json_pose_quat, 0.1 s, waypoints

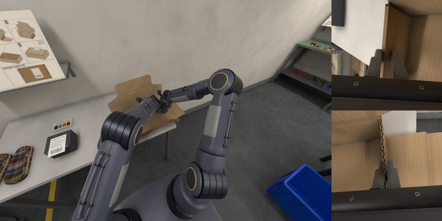R 564 -252 29, 41 3 -91, 7 -100 0, 2. L 514 -21 76, 18 68 -71, 8 -73 -68, 17. Base. Camera 43 -37 664, 60 -30 -74, -45 -90 0
{"right": {"position": [0.564, -0.252, 0.029], "rotation": [0.008, -0.978, -0.035, -0.207], "gripper": 0.002}, "left": {"position": [0.514, -0.021, 0.076], "rotation": [0.368, -0.924, -0.004, -0.101], "gripper": 0.017}, "base": [0.000, 0.000, 0.000]}

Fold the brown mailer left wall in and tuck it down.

{"right": {"position": [0.563, -0.252, 0.028], "rotation": [0.007, -0.979, -0.034, -0.203], "gripper": 0.003}, "left": {"position": [0.514, -0.021, 0.075], "rotation": [0.372, -0.923, -0.002, -0.099], "gripper": 0.000}, "base": [0.000, 0.000, -0.001]}
